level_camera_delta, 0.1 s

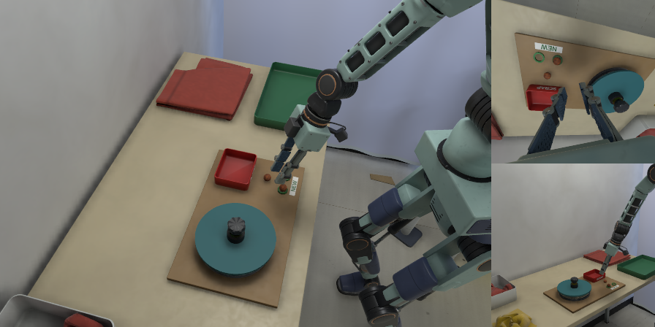R 126 764 652, -33 94 -8, 20 -1 -98, 31. Base. Camera 900, 4 75 66, 100 -5 0

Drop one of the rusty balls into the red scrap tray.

R512515516500498504500 B500500500
